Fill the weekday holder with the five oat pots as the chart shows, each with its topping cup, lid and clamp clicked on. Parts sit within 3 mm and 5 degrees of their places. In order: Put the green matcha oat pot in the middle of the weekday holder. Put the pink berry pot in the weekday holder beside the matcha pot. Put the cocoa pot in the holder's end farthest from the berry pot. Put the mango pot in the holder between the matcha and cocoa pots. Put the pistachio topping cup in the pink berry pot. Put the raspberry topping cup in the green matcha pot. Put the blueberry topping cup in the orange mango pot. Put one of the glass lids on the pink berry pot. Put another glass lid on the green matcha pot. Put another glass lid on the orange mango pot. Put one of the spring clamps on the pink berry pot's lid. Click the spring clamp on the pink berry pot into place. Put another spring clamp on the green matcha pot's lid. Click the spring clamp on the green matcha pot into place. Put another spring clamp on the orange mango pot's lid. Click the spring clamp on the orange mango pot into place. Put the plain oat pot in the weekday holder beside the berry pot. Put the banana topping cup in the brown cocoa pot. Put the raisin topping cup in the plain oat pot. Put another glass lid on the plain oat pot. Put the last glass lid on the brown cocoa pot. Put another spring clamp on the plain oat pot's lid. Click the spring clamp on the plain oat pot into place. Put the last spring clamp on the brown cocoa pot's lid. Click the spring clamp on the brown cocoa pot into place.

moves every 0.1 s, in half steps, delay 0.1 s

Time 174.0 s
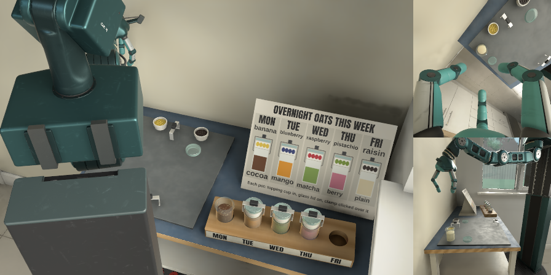C545 R423728576501600499493499400069t500457652i537522652m463522652e431680494

hold
R500506500
R500514500e500518500
R500526500e501530497
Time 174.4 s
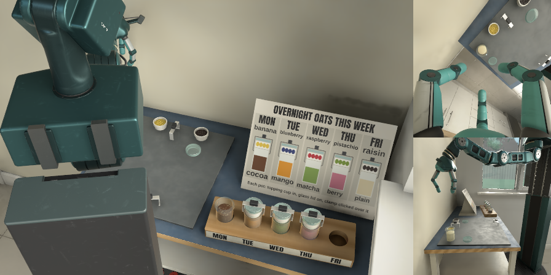C545 R423729576500600499493499400069t500457652i537522652m463522652e431682494

R500536500e500540500
R500544500e500544500
R500554500e502550499
R500554500e502550499
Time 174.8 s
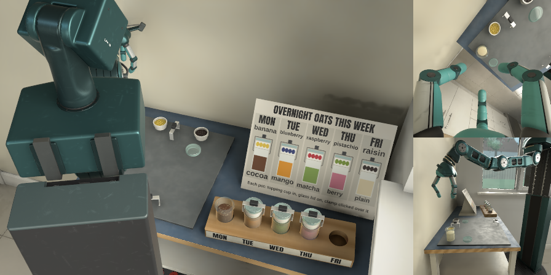C545 R423738576500600499493499400069t500457652i537522652m463522652e431691494

R500550500e502548499
R500548500e500548500
R500544500e500546500
R500544500e500546500
